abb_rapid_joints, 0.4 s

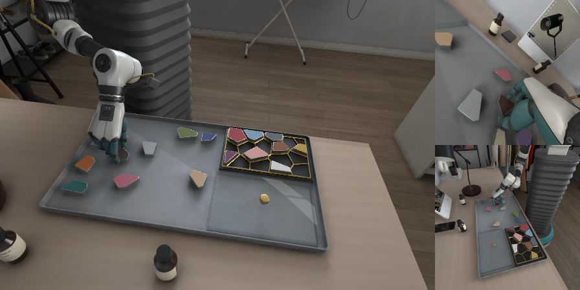R joints -17 17 100 -19 -68 72, 315 -408 22, 0 -1 -100, 50 -86 0, 24, tips 15 20 124, 15 73 125, 7 44 67, -10 40 60, -21 40 54. Torso joints 429. Base. Camera 787 -681 544, -38 61 -70, 82 57 5
MoveAbsJ [-16.9,17.1,100.0,-19.3,-68.0,72.0], vmax, fine, tool0;
g_MoveTo 23.6;
Set_thumb [15.0,20.1,124.1];
Set_index [15.0,73.4,125.1];
Set_middle [6.5,44.1,67.3];
Set_ring [-9.5,40.5,59.5];
Set_little [-20.9,39.8,53.9];
Set_torso [429.3];
Set_base [0.0,0.0,0.0];

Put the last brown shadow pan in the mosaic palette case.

MoveAbsJ [-17.3,17.9,103.1,-18.2,-70.7,71.3], vmax, fine, tool0;
g_MoveTo 9.0;
Set_thumb [15.8,31.0,122.2];
Set_index [16.3,61.9,123.2];
Set_middle [6.5,44.6,63.3];
Set_ring [-10.0,41.8,56.8];
Set_little [-20.9,40.3,51.8];
